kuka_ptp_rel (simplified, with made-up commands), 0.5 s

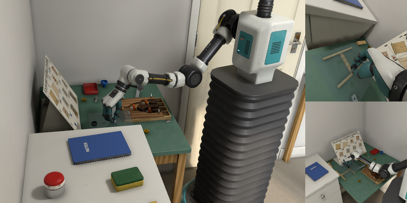R joints 38 -4 68 6 -68 -15, 643 -172 101, 1 0 -100, 96 27 1, 10, tips 15 35 124, 23 60 126, 6 61 125, -10 43 56, -22 42 51. Torso joints 389. Base. Camera 1178 1113 978, -44 -76 -49, -88 47 6

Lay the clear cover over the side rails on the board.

PTP_REL {A1 -19.48, A2 12.65, A3 29.79, A4 11.86, A5 -9.90, A6 2.72}
GRIP(0.0)
